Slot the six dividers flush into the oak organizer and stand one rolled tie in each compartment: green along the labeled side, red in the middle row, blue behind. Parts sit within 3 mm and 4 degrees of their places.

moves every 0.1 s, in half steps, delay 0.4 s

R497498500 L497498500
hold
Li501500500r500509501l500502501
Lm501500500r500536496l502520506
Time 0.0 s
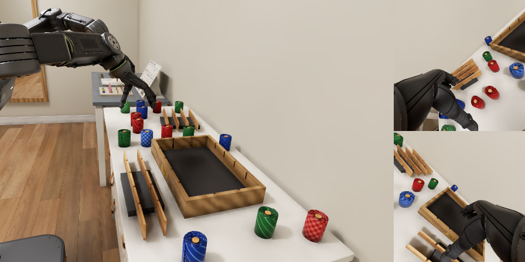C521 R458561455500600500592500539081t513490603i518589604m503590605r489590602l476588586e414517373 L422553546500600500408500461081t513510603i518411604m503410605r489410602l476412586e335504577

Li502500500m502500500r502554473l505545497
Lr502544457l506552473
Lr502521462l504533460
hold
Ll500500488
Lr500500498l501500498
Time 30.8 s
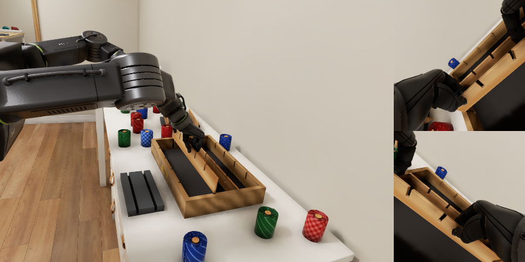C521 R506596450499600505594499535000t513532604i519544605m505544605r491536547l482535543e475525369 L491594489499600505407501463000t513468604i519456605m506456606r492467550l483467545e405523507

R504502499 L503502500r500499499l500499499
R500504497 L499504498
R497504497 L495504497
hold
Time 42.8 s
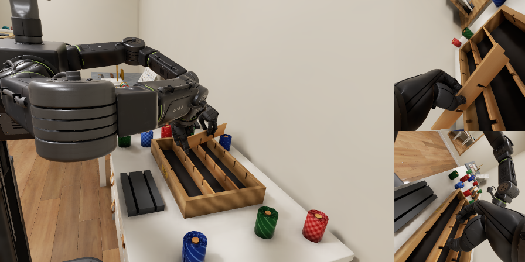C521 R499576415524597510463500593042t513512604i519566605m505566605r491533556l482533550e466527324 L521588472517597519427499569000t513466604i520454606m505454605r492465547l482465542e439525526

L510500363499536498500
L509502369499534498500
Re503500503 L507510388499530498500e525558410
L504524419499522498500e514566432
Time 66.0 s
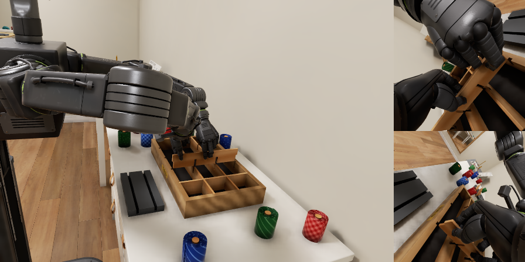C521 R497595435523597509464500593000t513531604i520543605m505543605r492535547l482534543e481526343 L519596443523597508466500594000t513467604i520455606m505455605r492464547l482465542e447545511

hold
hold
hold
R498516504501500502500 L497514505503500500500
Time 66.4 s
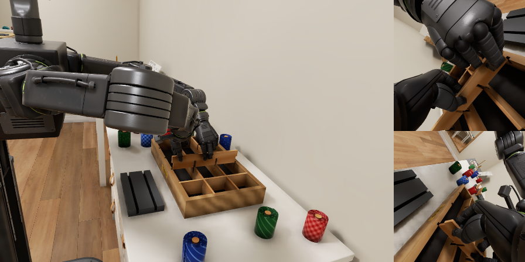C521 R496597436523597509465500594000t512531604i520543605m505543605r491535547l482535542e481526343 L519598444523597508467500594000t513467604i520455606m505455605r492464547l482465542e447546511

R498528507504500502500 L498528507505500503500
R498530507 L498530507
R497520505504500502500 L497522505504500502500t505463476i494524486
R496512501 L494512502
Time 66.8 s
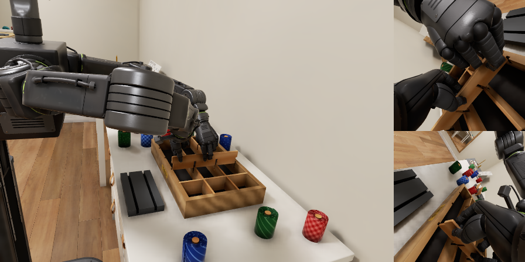C521 R496597435523597509465499594000t513531604i520543605m505543605r491535547l482535542e481526343 L519598443523597508467500595000t513467604i520455606m505455605r492464547l482465542e447547511

R496508501 L496506501
R496506498 L497504500e502498496
R497504497e501496504 L497504497e505500491
R498502494e500496500 L499502496e504498492
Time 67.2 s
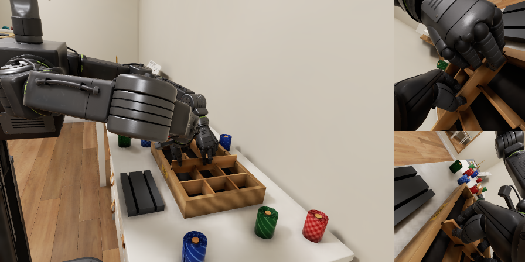C521 R496601436521597511465497594000t513531604i520543605m505543605r491535547l482535542e482529344 L519602444521597510468497595000t513467604i520455606m505455605r492464547l482465542e448548510

R499502493 L499504493
R499504496 L500504497
R496504501 L498504501
R497504503
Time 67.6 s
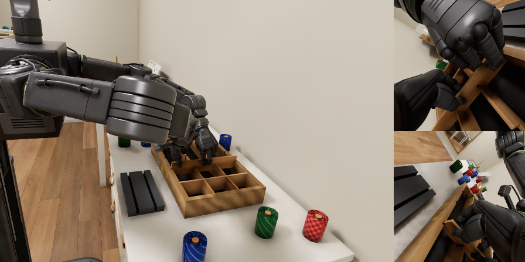C521 R496602436521597512465496594000t513531604i520543605m505543605r491535547l482535542e482529344 L519603444522597511467497595000t513467604i520455606m505455605r492464547l482465542e448548509

hold
hold
L496498501
hold
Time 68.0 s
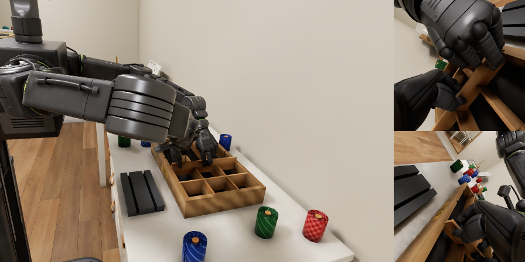C521 R496603436521597512465496594000t512531604i520543605m505543605r491535547l482535542e482530344 L519604444521597510467497594000t513467604i520455606m505455605r492464547l482465542e448548509

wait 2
R496506501499500498500 L497506500
R496516501 L496514501
R496524501 L496522501
R496526501 L497524500
R497520500 L497520500
R497514500 L497516500
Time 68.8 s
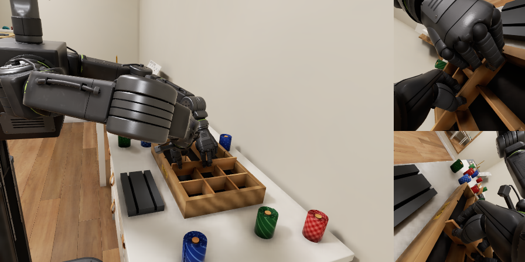C521 R496604436521597512465497594000t512531604i520543605m505543605r491535547l482535542e482530344 L519605444522597510467497595000t513467604i520455606m505455605r492464547l482465542e448549509

R497508500
hold
hold
hold
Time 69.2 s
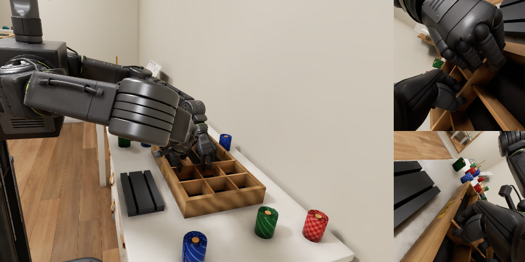C521 R496607436522597511465497594000t512531604i520543605m505543605r491535547l482535542e483531345 L519608444522597510467497595000t513467604i520455605m505455605r492464547l482465542e448551509

Rt503522490i497488495m499489494 Lt502479491i497513494m499509495
R497498500t501500500i500499500m500499500 L498498501t500501500i500501500m500501500
R497496500t500499500i499501500m500501500 L498496501i500499500m500499500
R497496500t500499500i499502500m499501500 L498492501t500501500i501498500m501498500
R497490500t500499499i499502499m500502499 L498470501t500501499i500498499m500498499
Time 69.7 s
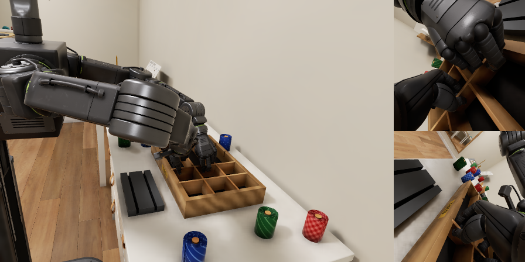C521 R496608436522597511465497594000t512531604i520543606m506544605r491535547l482535542e483532346 L519609444522597510467497595000t513468604i519455606m504455605r492464547l482465542e448552508

R498484501t500498499i500502499m500502499 L497444505499498498500t500502500i500498500m500498500
R496480501t500493500i501510499m500509499r500500502l500499503 L490418523500488497500t500508500i500492500m500492500r500500501l501502502e495448532
R496476501t500488501i500515500m499514500r500499503 L482408548500476497500t500513500i500487500m501487500r500502505l501502505e483436555
R496472501t500485501i500518500m499517501r500499506l500498505 L476426584500466500500t500511500m501488500r500501504l500501503e468444575
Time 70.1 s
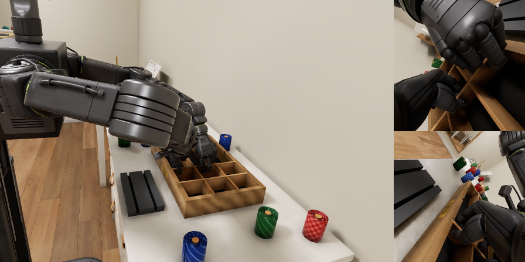C521 R496608436522597511465497594004t513529604i520546606m506546606r491535547l482535542e483532345 L519609444522597511468497595005t513470604i519453606m504453605r492464547l482465542e448551508

R497468503m500513500l500499503 L467454615500462500500l499499504e449458593
R497466503t500494500m500507500e497484497 L463480636500458500500r500500502l500500503e439474599
R495464504r500500502l501500501 L461492645500458500500i501499500l501501503e427482598
R495460504r500500502l501500502 L461496645500458500500l501501502
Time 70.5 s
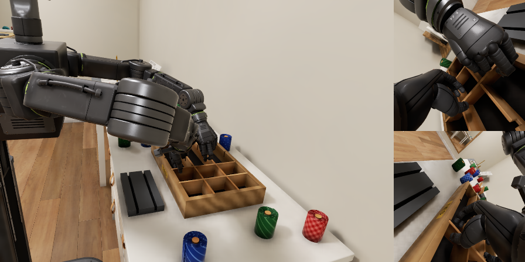C521 R496605435522597511465497594029t512518605i520560605m505559605r491534550l481534546e482530344 L517595450522597513458497591027t513481604i519441605m505441605r492465551l482467546e445542516

R492460506 L459500647500458500500r500500502
R490458510499500498500 L459500647500456500500l500500501
R489456514r500500501l500500501 L459500647500456500500
R485458517e504474515 L459500647500456500500r500500501e416494558
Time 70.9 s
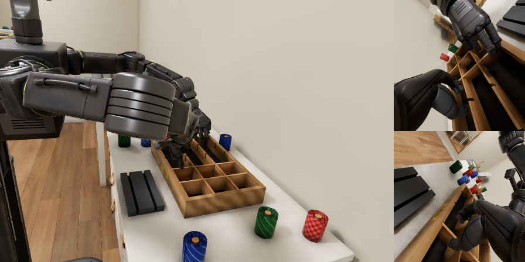C521 R496599436522597511465497594042t512512605i520566605m505566605r491534554l482533548e481528343 L511593472519597517439498579032t512483604i520439605m505439605r492465553l482467549e435538532

R484460521499498498500 L459500647500458500500r500501501e419492553
R481462524 L461500645500458500500
R479466525 L461500645500458500500
R477466526 L461500645502458499500
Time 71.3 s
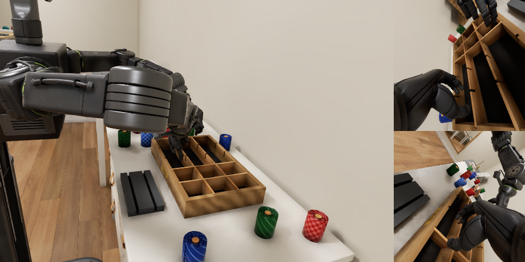C521 R495593437522597511465498594042t512512605i520566605m505566605r491534555l482533550e481526343 L506593492515597520423499564032t512484604i520439605m505439605r492465554l482467550e424538541

R476470527499500498500e509472526 L461498645502458499500
R476470530e510472531 L461500645502456499500
R477472529e508472529 L461498645500456500500
R479474528 L461500645500456500500
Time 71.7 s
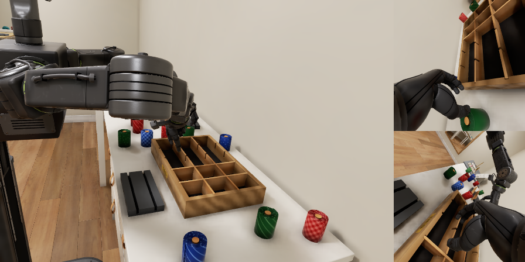C521 R492587441523597510464498593042t512512605i520566605m505566605r491534555l482533550e482522345 L500593516510597523410499545032t512484604i520439605m505439605r492466555l482467550e411537549

R479476525 L460498644502458499500
R479478522 L461498642502458499500
R481480521499498498500 L461498642503458500500
R484482518 L463506638502458499500
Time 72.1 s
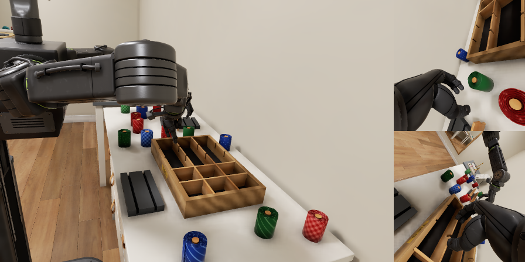C521 R489583446523597510464499593042t512512605i520566605m505566605r491534555l482533550e483518350 L494593540505597525402500522032t512484604i520439605m505439605r492466555l482467550e399537554

R485484517 L465516629502460499500e487500503
R487484513 L475534595502468499500
R489486512 L483546558503476500500
R492490506 L492540525503486500500
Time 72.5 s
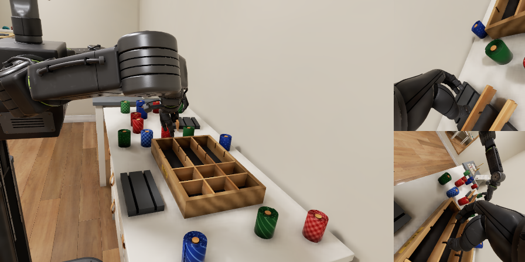C521 R486579450524597510464500593042t512512605i520566605m505566605r491534555l482533550e484514353 L487593563499597525400500499032t512484604i520439605m505439605r492466555l482467550e391538556

hold
hold
hold
hold
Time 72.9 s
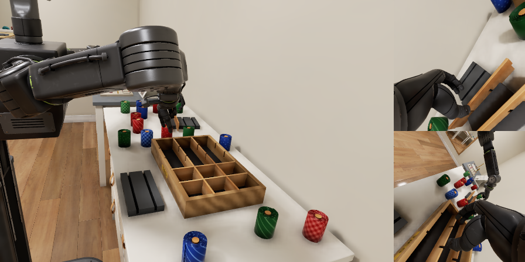C521 R484577452524597509463500593042t512512605i520566605m505566605r491534555l482533550e484513356 L483599578495597525402500481032t512484604i520439605m505439605r492466555l482467550e389539556

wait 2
R499500496 L499498496
L501498494
hold
R499500496
hold
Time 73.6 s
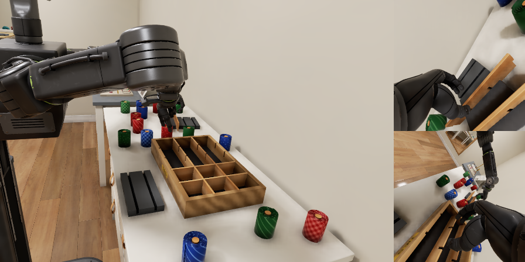C521 R484577453524597509463500593042t512512605i520566605m505566605r491534555l482533550e484512356 L483601579495596526402500479032t512484604i520439605m505439605r492466555l482467550e390540556

hold
hold
L497528497t500495500i500505500m500504500
L499554496
L499558496i500505500m500504500
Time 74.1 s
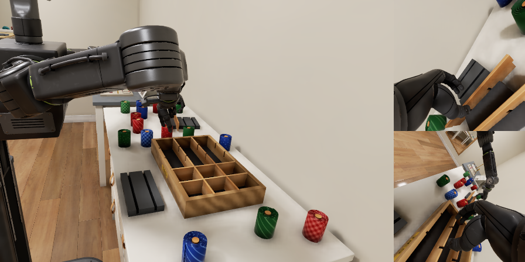C521 R484577452524597509463500593042t512512605i520566605m505566605r491534555l482533550e484513356 L483601578495596526402500479032t512484604i520439605m505439605r492466555l482467550e390540556

L500544497t500501500i500501500m500500501
L499522498t501490498i499506499m500505499r500500499l500500499
Lt500499500i500501500m500502500r499500500l501500500
Lt501492499i499505499m500505499l500500499
Lt500502501i500498500m500499500r500500501l500500501
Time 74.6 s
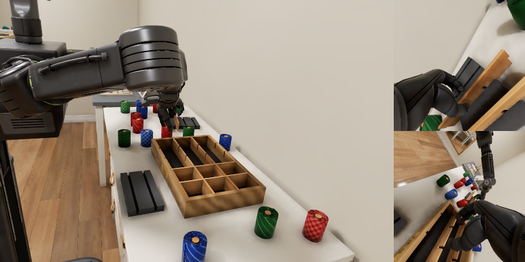C521 R484577452524597509463500593042t512512605i520566605m505566605r491534555l482533550e484513356 L483607578495597526402500479024t513479604i520443605m505442605r492466555l482467550e392542555

hold
Lm500498501
Lt499497500i500504500m500504500
Li500504500m500504500
